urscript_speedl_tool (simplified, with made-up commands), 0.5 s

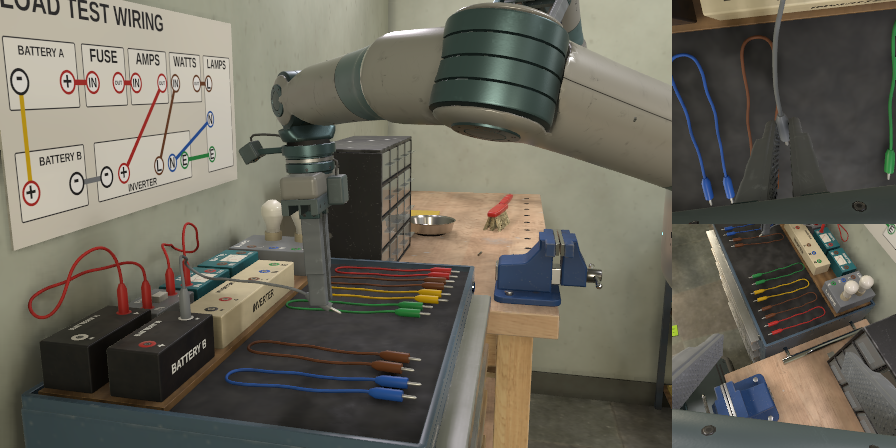R 348 -83 1368, -46 76 -45, -69 0 72, 128. L -24 269 854, 6 100 -2, 22 1 97, 11. Base. Camera 344, 0 20 98, 100 1 0

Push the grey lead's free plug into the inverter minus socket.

right: speedl(in_tool([0.001, 0.000, 0.000, 0.00, 0.00, 0.00]), a=5)
right: rq_move(0)
left: speedl(in_tool([0.097, -0.030, -0.058, -0.09, 0.97, 0.28]), a=5)
left: rq_move(255)
set_base([0.000, 0.000, 0.000])
